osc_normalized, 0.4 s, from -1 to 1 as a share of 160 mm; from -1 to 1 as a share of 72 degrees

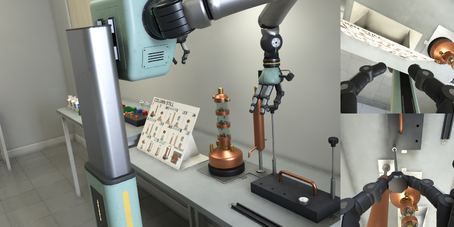R 464 -229 320, -4 0 -100, -100 -5 4, 24, tips 0 -21 145, 23 80 144, 0 21 146, -23 85 143. L 443 326 472, 0 -1 -100, 34 -94 1, 29, tips 0 24 145, 23 -102 129, 0 -23 147, -23 -102 129. Base. Camera -519 -1119 674, 50 83 -26, 83 -54 -11

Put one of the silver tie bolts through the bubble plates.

[0.000, 0.001, 0.053, 0.000, 0.000, 0.000, 0.85, 0.000, 0.000, 0.000, 0.000, 0.000, 0.000, 0.000, 0.000, 0.000, 0.000, 0.000, 0.000, 0.000, 0.002, 0.051, 0.000, 0.000, 0.000, 0.53, 0.000, 0.000, 0.000, 0.000, 0.000, 0.000, 0.000, 0.000, 0.000, 0.000, 0.000, 0.000, 0.000, 0.000, 0.000]
